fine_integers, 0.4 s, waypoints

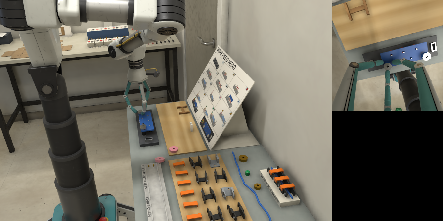R 317 96 60, 0 0 -100, -70 -71 0, 30, tips 0 -21 199, 19 11 199, -19 10 200. Camera 279 -1098 715, 11 87 -49, 99 -15 -5
31666,9564,5955,-29016,11922,-14,3028,0,-2147,19936,1892,1095,19918,-1862,1032,19954

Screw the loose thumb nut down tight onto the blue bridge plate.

31709,9544,5947,-31307,1855,37,3040,0,-2099,19932,1835,1031,19907,-1893,931,19947
